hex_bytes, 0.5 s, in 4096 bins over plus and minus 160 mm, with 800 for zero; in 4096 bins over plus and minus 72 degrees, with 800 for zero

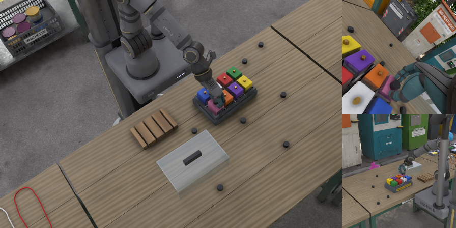R 48 1184 762, 0 100 0, 57 0 -82, 30, tips 13 18 104, 20 61 105, 6 61 105. Base. Camera 1285, -9 85 51, 99 10 0

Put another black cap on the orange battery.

633A956377FC7FE7C49A3800800800800800800800800800800800800
